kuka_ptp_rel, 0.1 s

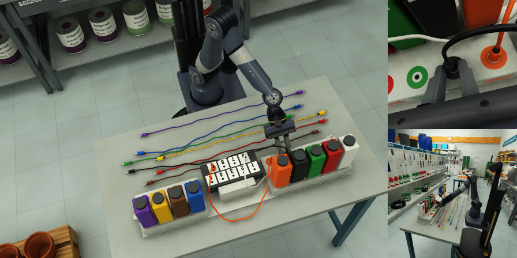R joints -29 24 102 -61 23 80, 548 183 76, 71 0 -70, 1 -100 1, 21. Torso joints 378. Base. Camera 1222 -237 1443, -55 7 -83, 27 96 -10

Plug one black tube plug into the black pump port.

PTP_REL {A1 0.33, A2 -0.34, A3 -1.27, A4 4.30, A5 0.89, A6 -4.88}
